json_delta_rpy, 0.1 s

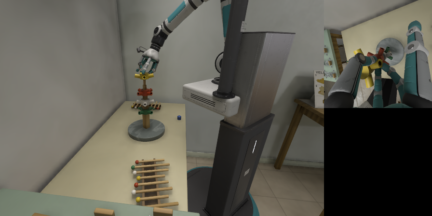R 427 289 380, 1 47 -88, -32 -84 -45, 15, tips 0 -17 146, 100 -33 140, 9 13 145, -8 12 146, -89 -29 145. Base. Camera -415 747 576, 75 -52 -41, -57 -82 0

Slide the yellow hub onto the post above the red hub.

{"arm": {"position": {"x": 0.2, "y": 0.2, "z": -0.7}, "grip": 0.08}}
